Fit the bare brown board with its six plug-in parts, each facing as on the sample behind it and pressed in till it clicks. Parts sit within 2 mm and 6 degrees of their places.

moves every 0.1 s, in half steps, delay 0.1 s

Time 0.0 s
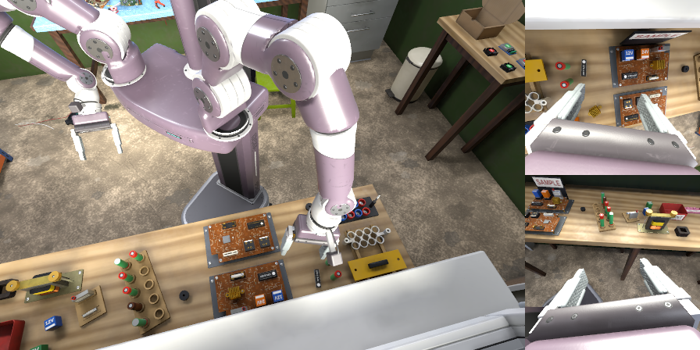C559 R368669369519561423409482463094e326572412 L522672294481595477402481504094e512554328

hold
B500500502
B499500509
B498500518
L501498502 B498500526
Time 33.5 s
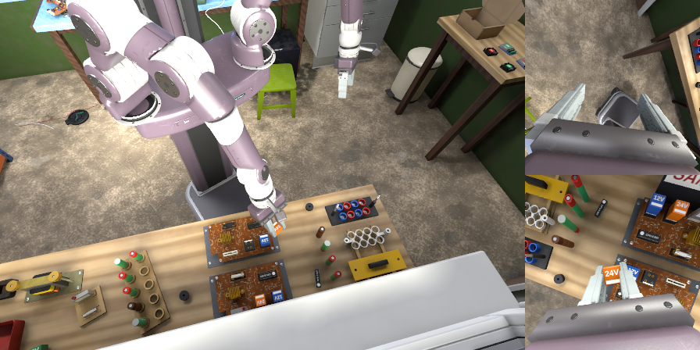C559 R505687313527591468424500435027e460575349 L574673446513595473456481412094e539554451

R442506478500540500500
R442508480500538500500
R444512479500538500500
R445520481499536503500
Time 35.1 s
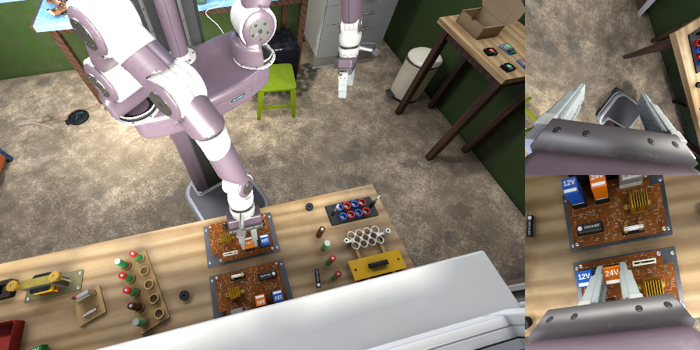C559 R485700306509591459403499476027e455584347 L574672446513595473456481412094e539554451

R498510501
hold
hold
hold
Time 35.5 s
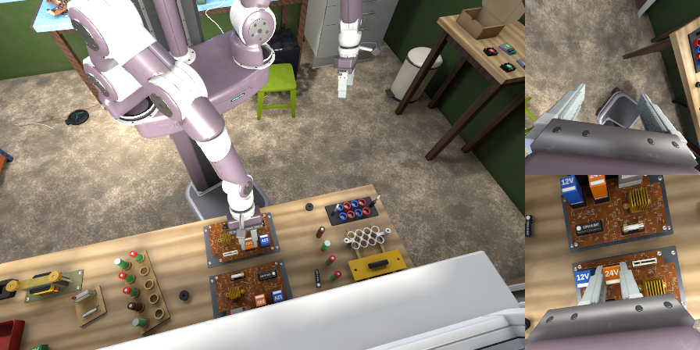C559 R485700306509590458403499477027e455586347 L574672446513595473456481412094e539554451

R498516501
R498524501
R498528501
R498530501
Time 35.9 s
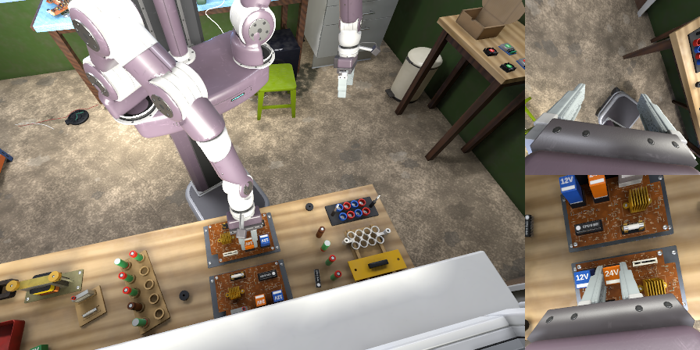C559 R485701306509590457403499477027e456587347 L574672447513595473456481412094e539554451

hold
hold
hold
R498510501
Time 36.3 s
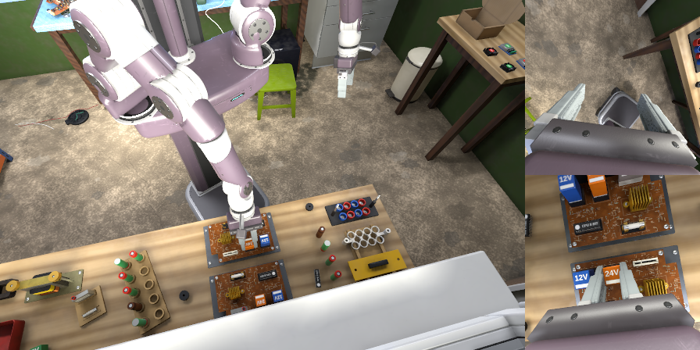C559 R485702306509590458403499477027e456588347 L574672447513595473456481412094e539554451

R498498501
R498494501
hold
hold
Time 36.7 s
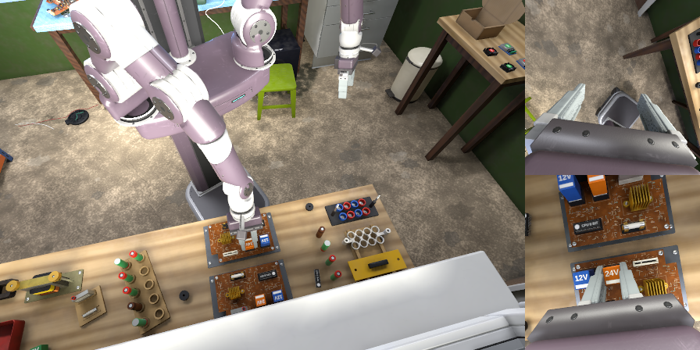C559 R485702306509591459403499477027e456587347 L575673446513595473456481412094e539554451

hold
R498494501501500497510
hold
hold
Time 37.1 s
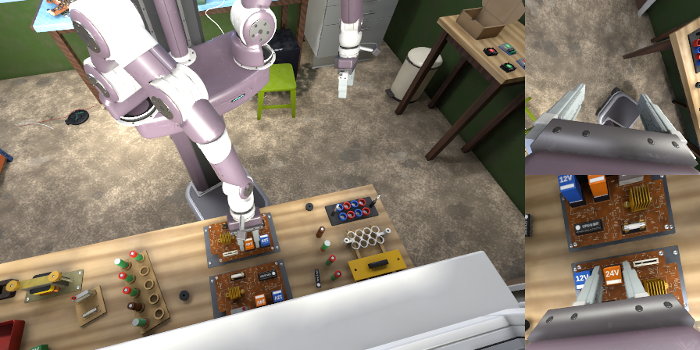C559 R485701306510591459403500477037e455587347 L574672446513595473456481412094e539554451

hold
hold
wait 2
R498474501500500500507
R493448499
